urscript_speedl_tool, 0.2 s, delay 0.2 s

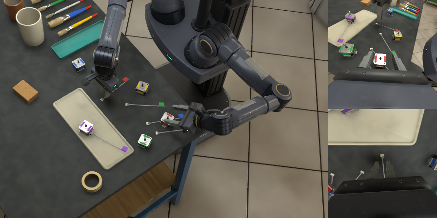R -113 1580 1020, -3 100 -1, -71 -1 71, 20. L 146 1548 911, -74 51 43, 46 -7 88, 57. Camera 2484, 6 85 52, 100 -7 0

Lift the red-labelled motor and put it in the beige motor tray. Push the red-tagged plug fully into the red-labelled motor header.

speedl(in_tool([0.001, 0.001, 0.002, 0.00, 0.00, 0.00]), a=5) # right
rq_move(209) # right
speedl(in_tool([0.000, 0.000, 0.000, 0.00, 0.00, 0.00]), a=5) # left
rq_move(123) # left
